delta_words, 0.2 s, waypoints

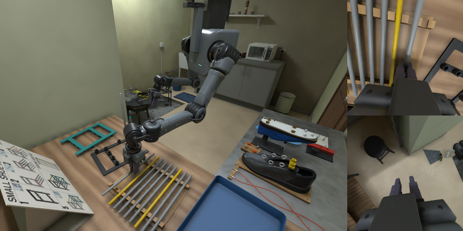R -159 599 1203, -28 96 -10, -51 -6 86, 24. L -165 607 514, -5 100 -5, -82 -1 57, 10. Base. Camera 644, 2 51 86, 100 -3 0

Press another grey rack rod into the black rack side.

R right 0 L left 11 up 27 away 14 tipnear 4 cw 3 tipleft 5 close 10 B500500500
